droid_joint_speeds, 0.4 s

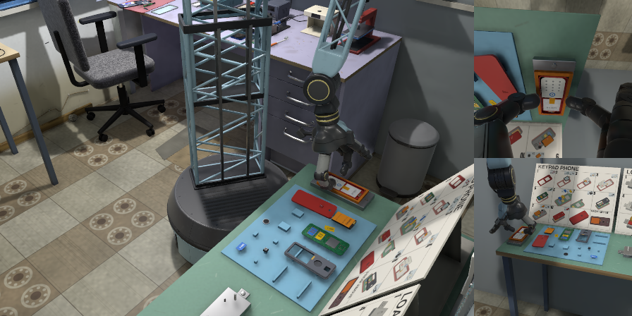R joints -20 71 -10 113 144 26 109, 628 144 35, 26 19 -95, -58 82 0, 43, tips 0 -34 158, 30 122 160, 0 32 160, -30 124 157. Torso joints 789. Camera 1421 -356 798, -77 20 -61, 26 97 0

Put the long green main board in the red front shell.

[0.00, -0.01, 0.00, 0.00, 0.00, 0.00, 0.00, 0.72, 0.000, 0.000, 0.000, 0.000, 0.000, 0.000, 0.000, 0.000, 0.000, 0.000, 0.000, 0.000, 0.000]
